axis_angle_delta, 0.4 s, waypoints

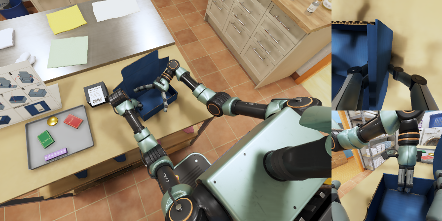R 550 56 1004, -27 93 -26, 96 28 0, 126, tips 0 -100 127, 12 100 130, -12 101 129. L 591 123 907, 2 -26 -97, -3 97 -26, 3, tips 0 9 142, 12 -11 145, -12 -12 145. Base. Camera 189 236 1780, 31 -26 -91, -61 -79 2

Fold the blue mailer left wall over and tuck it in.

right position: 0.0 2.9 -0.6; rotation: 0.01 0.13 0.99 0.5; thumb: 0.0 -0.1 -0.2; index: 0.0 0.1 -0.1; middle: 0.0 0.1 -0.1
left position: -0.1 0.0 -0.2; rotation: -0.23 0.95 0.20 0.2; gripper: 0.0; thumb: 0.0 -1.6 -0.8; index: 0.0 1.3 -0.6; middle: 0.0 1.8 -0.8
base: 0.0 0.0 0.0
